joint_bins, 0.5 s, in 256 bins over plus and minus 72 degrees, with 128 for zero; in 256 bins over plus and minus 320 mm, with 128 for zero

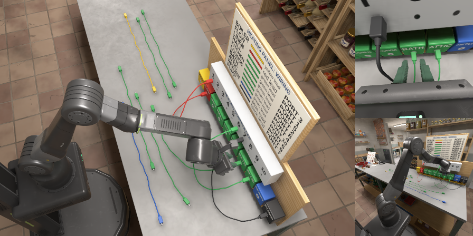R joints 21 43 65 20 38 -33, 717 -267 135, 62 -1 -79, -1 -100 0, 26. Torso joints 409. Base. Camera 377 -622 1178, 18 49 -85, 94 -35 0

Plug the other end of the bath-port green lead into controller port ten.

131 103 147 137 142 109 60 128 128 128 128
